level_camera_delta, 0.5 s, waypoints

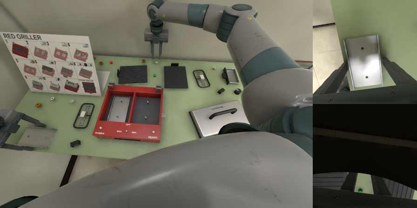R 2 533 645, 0 100 0, 100 0 -9, 33. L -571 575 142, 0 100 0, 8 0 100, 102. Base. Camera 589, 0 87 49, 100 0 0

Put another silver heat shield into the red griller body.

R500500500500499501500 L500481500500501500478 B500500500
